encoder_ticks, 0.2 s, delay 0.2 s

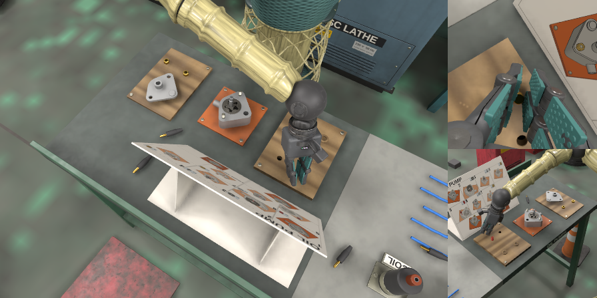R joints 110 14 69 90 93 60 50, 830 143 51, 33 16 -93, 43 -90 0, 13. Torso joints 526. Camera 1184 45 824, -43 -12 -89, -27 96 0
3303,2212,2829,3071,3112,2728,2618,13,526

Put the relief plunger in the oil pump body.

3334,2260,2831,3138,3116,2736,2630,0,526
